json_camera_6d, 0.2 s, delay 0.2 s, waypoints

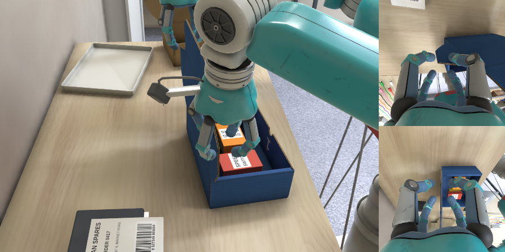R -15 -180 825, 4 88 48, 82 25 -52, 37, tips 0 -26 123, 26 0 123, 0 25 123, -25 0 123. L 47 22 575, -1 68 74, -80 -45 40, 38, tips 0 26 123, 25 0 123, 0 -26 123, -26 0 123. Base. Camera 573, 0 -79 -61
{"right": {"position": [-0.015, -0.180, 0.825], "rotation": [0.570, -0.409, 0.713, 0.821, 0.246, -0.516], "gripper": 0.037, "thumb": [0.000, -0.026, 0.123], "index": [0.026, 0.000, 0.123], "middle": [0.000, 0.025, 0.123], "ring": [-0.025, 0.000, 0.123]}, "left": {"position": [0.047, 0.022, 0.575], "rotation": [-0.598, 0.586, -0.547, -0.801, -0.447, 0.397], "gripper": 0.038, "thumb": [0.000, 0.026, 0.123], "index": [0.025, 0.000, 0.123], "middle": [0.000, -0.026, 0.123], "ring": [-0.026, 0.000, 0.123]}, "base": [0.000, 0.000, 0.000]}

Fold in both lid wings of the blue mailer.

{"right": {"position": [-0.014, -0.155, 0.837], "rotation": [0.569, -0.404, 0.716, 0.822, 0.252, -0.511], "gripper": 0.027, "thumb": [0.000, -0.021, 0.123], "index": [0.021, 0.000, 0.123], "middle": [0.000, 0.020, 0.123], "ring": [-0.020, 0.000, 0.123]}, "left": {"position": [0.045, 0.041, 0.593], "rotation": [-0.608, 0.581, -0.542, -0.794, -0.454, 0.404], "gripper": 0.028, "thumb": [0.000, 0.021, 0.123], "index": [0.020, 0.000, 0.123], "middle": [0.000, -0.021, 0.123], "ring": [-0.021, 0.000, 0.123]}, "base": [0.000, 0.000, 0.001]}
